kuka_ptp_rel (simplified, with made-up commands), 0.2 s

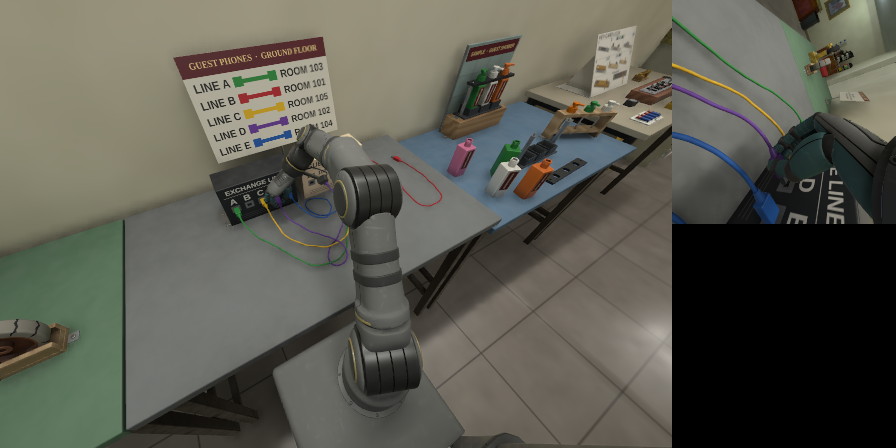R joints 22 35 13 76 35 71 -127, 554 5 69, 30 4 -95, -14 99 0, 9, tips 13 27 104, 18 48 106, 4 49 105. Torso joints 450. Base. Camera 8 120 580, 57 -32 -75, -49 -87 0

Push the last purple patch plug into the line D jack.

PTP_REL {A1 -0.19, A2 0.57, A3 -0.04, A4 -0.87, A5 -0.13, A6 0.17, A7 0.27}
GRIP(0.0)
